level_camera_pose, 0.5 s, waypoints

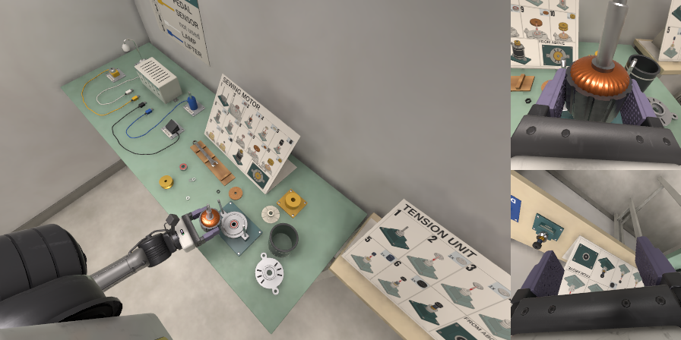R 479 622 -311, 12 98 13, -99 13 -2, 94. L -143 732 220, 85 11 52, 52 1 -85, 67. Base. Head 45 61. Camera 1731, 0 88 48, 100 0 0
R620655172512598513401513498094 L464683305585511552552501415067 B500500500 E500500

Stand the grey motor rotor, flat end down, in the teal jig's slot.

R620656173512598513401513498094 L465690301579500561561501421057
